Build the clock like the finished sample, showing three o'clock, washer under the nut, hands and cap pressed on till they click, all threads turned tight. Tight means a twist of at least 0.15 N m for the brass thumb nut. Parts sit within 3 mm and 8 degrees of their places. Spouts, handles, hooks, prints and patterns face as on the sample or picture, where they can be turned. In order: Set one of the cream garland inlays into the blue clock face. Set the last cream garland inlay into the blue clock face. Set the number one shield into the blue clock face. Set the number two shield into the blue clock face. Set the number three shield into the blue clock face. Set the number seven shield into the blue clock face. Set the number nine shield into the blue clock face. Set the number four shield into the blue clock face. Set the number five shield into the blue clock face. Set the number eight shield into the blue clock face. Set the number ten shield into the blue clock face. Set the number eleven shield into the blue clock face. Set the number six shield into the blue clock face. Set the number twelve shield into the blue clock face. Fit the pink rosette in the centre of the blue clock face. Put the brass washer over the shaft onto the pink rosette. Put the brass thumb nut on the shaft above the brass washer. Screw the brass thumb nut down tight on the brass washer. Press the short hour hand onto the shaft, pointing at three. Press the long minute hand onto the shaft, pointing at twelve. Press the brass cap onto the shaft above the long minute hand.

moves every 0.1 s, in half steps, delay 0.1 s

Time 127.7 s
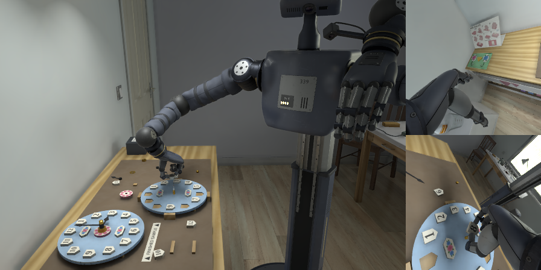C518 R467629506500600500580500560013t517527607i517566608m507545563r490543556l478542551e473568560 L568540376500600500566500575096t515512623i521394624m504394625r488393622l472396602e655531381

R538514431500434500500e478496415
R538528431500434500500e483496410
R536540433500434500500e489494407
R532546441500442500500e497496412
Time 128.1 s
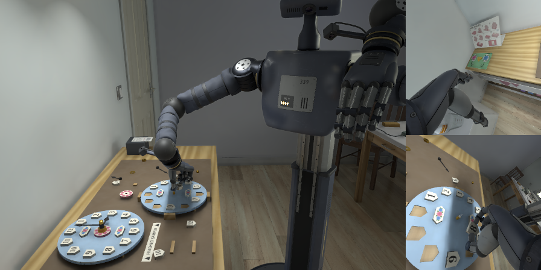C518 R476634489500600500535500594013t517527607i517566608m507545563r490543556l478542551e468567541 L568540376500600500566500575096t515512623i521394624m504394625r488393622l472396602e655531381

R526546452500452500500e501494425
R518536468498468500500e501494447
R509522483498482500500e501494470
R505510495500492500500
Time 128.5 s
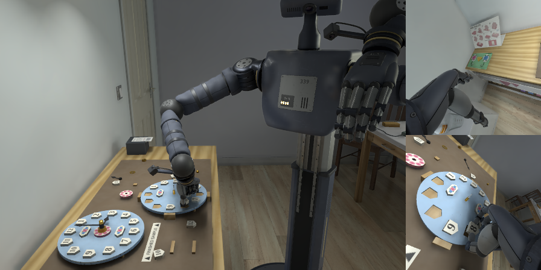C518 R480642480500600500505500600013t517527607i517566608m507545563r490543556l478542551e468566525 L569541375500600500566500575096t515512623i521394624m504394625r488393622l472396602e655531381

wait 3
R500500500
hold
hold
R498504500498500502500
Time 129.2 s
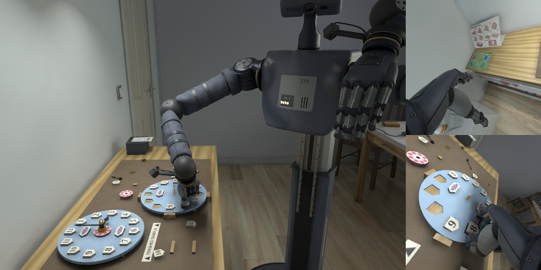C518 R481643479500600500503500600013t517527607i517566608m507545563r490543556l478542551e468566523 L568540376500600500566500575096t515512623i521394624m504394625r488393622l472396602e655530381

R498506500e496492497
R500508500498500502500e495488493
R500506498e497492493
R500506498e499496496
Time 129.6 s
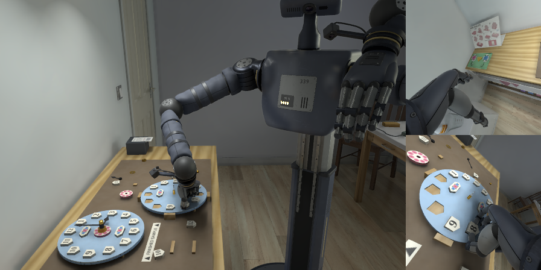C518 R480644479499600499503501600013t517527607i517566608m507545563r490543556l478542551e467565523 L568540376500600500566500575096t515512623i521394624m504394625r488393622l472396602e655531381

R500506500
hold
hold
R502500500
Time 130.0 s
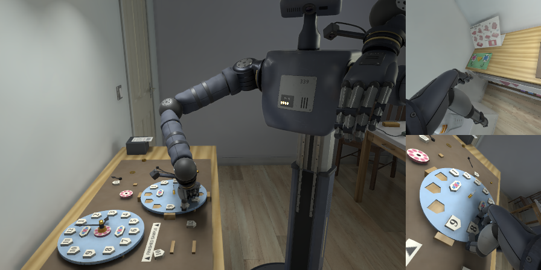C518 R480645479499600499503501600013t517527607i517566608m507545563r490543556l478542551e467564522 L568540376500600500566500575096t515512623i521394624m504394625r488393622l472396602e655531381

hold
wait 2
R500500500t500503499i500496499
R500502500t499500500i500499500
Rt500498500i500502500
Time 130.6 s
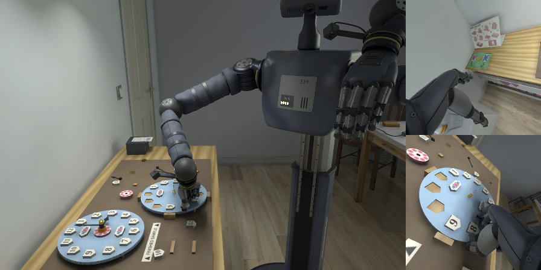C518 R481645479499600499503501600013t517527607i517566608m507545563r490543556l478542551e467564522 L568540376500600500566500575096t515512623i521394624m504394625r488393622l472396602e655531381

Rt500497501i500503500
Rt500495501i500504500
Rt500497500
Ri500503500
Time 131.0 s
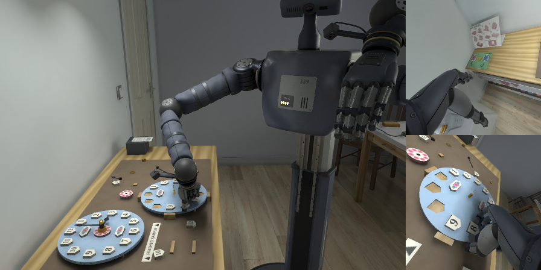C518 R481645479499600499503501600017t517524607i517568608m507545563r490543556l478542551e467564522 L568540376500600500566500575096t515512623i521394624m504394625r488393622l472396602e655531381

hold
R500494500i499502500
R500486500e492480497
R498472500500508500500m500499503r500498502l500499502e488470498
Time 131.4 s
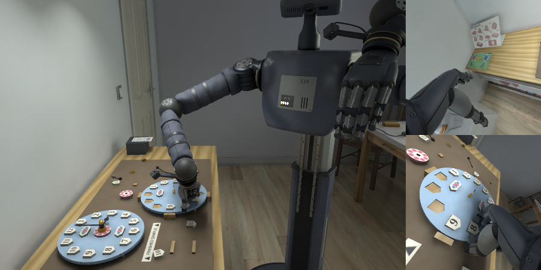C518 R481645479499600499503501600020t517523607i517571608m507545563r490543556l478542551e467564522 L568540376500600500566500575096t515512623i521394624m504394625r488393622l472396602e655531381

R500462500500520500500m500499506r500499504l500499503e489472506
R502454502500536500500r500498507l501498506
R500452500500550500500i500499500m500500506l500499504
R498460500500558498500m500500506r500500504
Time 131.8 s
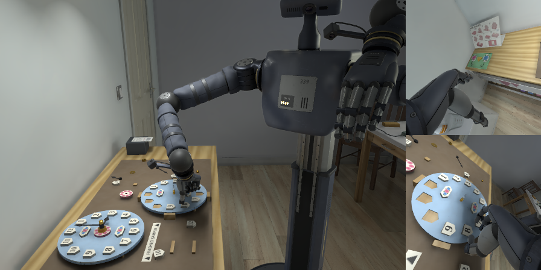C518 R481638479498600499517502599020t517522607i517571608m507544568r490542560l478541554e465559523 L568540376500600500566500575096t515512623i521394624m504394625r488393622l472396602e655531381

R500472500500562498500r500500502l500500502
R500486502500564500500r500500502
R500496500500566500500
R500500500500566500500r500500502l501500501
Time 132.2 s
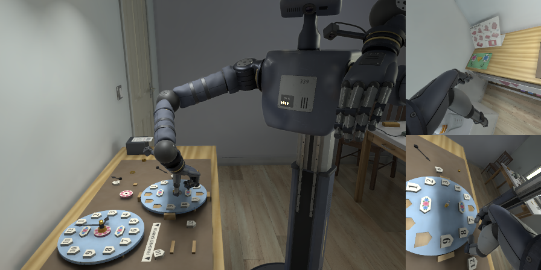C518 R481631479498600500564502577020t517522607i517570608m507544574r490541564l478540558e464558529 L568540376500600500566500575096t515512623i521394624m504394625r488393622l472396602e655531381

R500500500500564500500m500500501r500499501
R500502500500564500500r500499501l501500501
R500506500500562500500
R500508500498558500500l500499501
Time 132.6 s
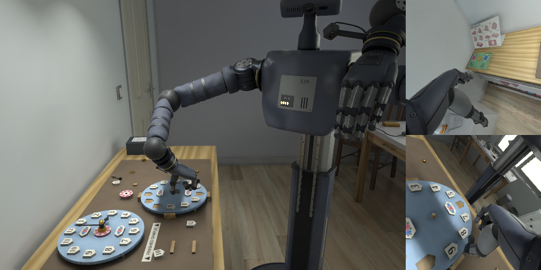C518 R481631479498600501592501538019t517523607i517570608m507544574r490540566l479540559e464558537 L568540376500600500566500575096t515512623i521394624m504394625r488393622l472396602e655531381

R500508500498550500500
R500506502500534500500
R500502500500520500500
hold
